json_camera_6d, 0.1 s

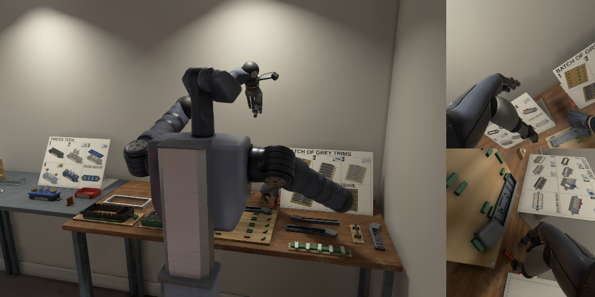R 231 255 1643, 26 75 60, -85 -12 51, 14, tips 15 26 124, 16 67 125, 6 43 74, -10 40 66, -22 39 60. L 156 -163 1564, 2 97 25, -25 25 -94, 96, tips 15 12 123, 21 -106 124, 4 -106 125, -13 -107 122, -28 -104 102. Base. Camera 705, -2 -97 -25
{"right": {"position": [0.231, 0.255, 1.643], "rotation": [-0.458, 0.645, -0.612, -0.851, -0.120, 0.511], "gripper": 0.014, "thumb": [0.015, 0.026, 0.124], "index": [0.016, 0.067, 0.125], "middle": [0.006, 0.043, 0.074], "ring": [-0.010, 0.040, 0.066], "little": [-0.022, 0.039, 0.060]}, "left": {"position": [0.156, -0.163, 1.564], "rotation": [0.969, 0.047, -0.243, -0.247, 0.248, -0.937], "gripper": 0.096, "thumb": [0.015, 0.012, 0.123], "index": [0.021, -0.106, 0.124], "middle": [0.004, -0.106, 0.125], "ring": [-0.013, -0.107, 0.122], "little": [-0.028, -0.104, 0.102]}, "base": [0.000, 0.000, 0.000]}

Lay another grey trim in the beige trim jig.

{"right": {"position": [0.233, 0.261, 1.648], "rotation": [-0.447, 0.651, -0.613, -0.856, -0.112, 0.505], "gripper": 0.014, "thumb": [0.015, 0.026, 0.124], "index": [0.015, 0.067, 0.125], "middle": [0.006, 0.043, 0.074], "ring": [-0.010, 0.040, 0.065], "little": [-0.021, 0.039, 0.060]}, "left": {"position": [0.157, -0.163, 1.564], "rotation": [0.969, 0.047, -0.243, -0.247, 0.248, -0.937], "gripper": 0.096, "thumb": [0.015, 0.012, 0.123], "index": [0.021, -0.106, 0.124], "middle": [0.004, -0.106, 0.125], "ring": [-0.013, -0.107, 0.122], "little": [-0.028, -0.104, 0.102]}, "base": [0.000, 0.000, 0.000]}
